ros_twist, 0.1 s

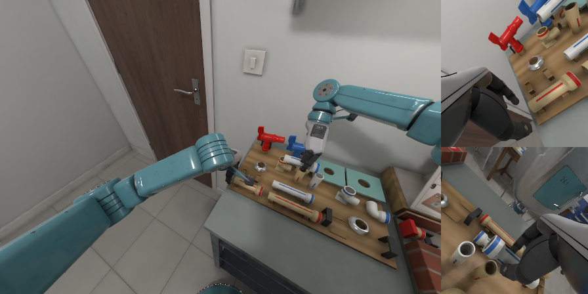R 481 -287 131, 0 -1 -100, -87 49 -1, 12, tips 15 28 124, 15 64 126, 7 45 63. L 462 -42 91, 0 1 -100, -92 40 1, 23, tips 15 -19 124, 16 -70 125, 6 -44 74. Base. Head 0 43. Camera 155 0 509, 73 0 -68, 0 -100 0

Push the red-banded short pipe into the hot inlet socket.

right_twist: {linear: {x: 0.000, y: 0.000, z: 0.000}, angular: {x: 0.00, y: 0.00, z: 0.00}}
right_gripper: {position: 0.000}
right_thumb: {thumb_x: 0.000, thumb_y: 0.000, thumb_z: 0.000}
right_index: {index_x: 0.000, index_y: 0.000, index_z: 0.000}
right_middle: {middle_x: 0.000, middle_y: 0.000, middle_z: 0.000}
left_twist: {linear: {x: -0.030, y: -0.184, z: -0.041}, angular: {x: -0.02, y: 0.01, z: -0.24}}
left_gripper: {position: 0.015}
left_thumb: {thumb_x: 0.000, thumb_y: 0.000, thumb_z: 0.000}
left_index: {index_x: 0.000, index_y: 0.000, index_z: 0.000}
left_middle: {middle_x: 0.000, middle_y: 0.000, middle_z: 0.000}
cmd_vel: {linear: {x: 0.000, y: 0.000}, angular: {z: 0.00}}
head: {pan: 0.00, tilt: 0.00}
